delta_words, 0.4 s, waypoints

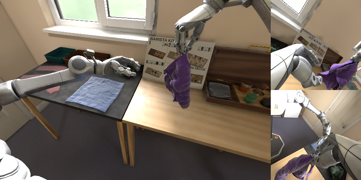R 181 196 439, 0 100 0, -99 0 -13, 0, tips 17 44 135, 26 54 136, 8 51 136, -11 47 60. L -1 299 471, 92 27 -29, -30 0 -95, 39, tips 14 -23 134, 25 -78 135, 7 -79 135, -11 -43 71. Base. Head 17 41. Camera 548, 0 66 75, 100 0 0

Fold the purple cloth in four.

R right 0t503526489i496487494m496489492r500500500 L right 2 up 2 near 1 open 1t500499500i500500500m500500500r500500500 B500500500
